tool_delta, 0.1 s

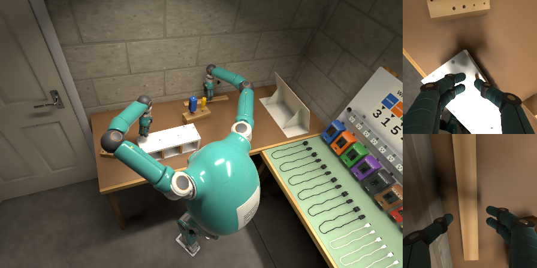R 187 1166 1342, 1 100 1, 34 1 -94, 60, tips 0 -39 145, 12 37 147, -12 38 147. L -186 1064 864, -2 100 0, 25 0 97, 14, tips 0 16 145, 12 -15 146, -12 -15 147. Base. Camera 1234, 9 77 64, 99 -12 0

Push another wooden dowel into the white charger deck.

R500500500t500499500i500500500m500500500 L500499509499499500499t500500500i500500501m500500500 B500500500
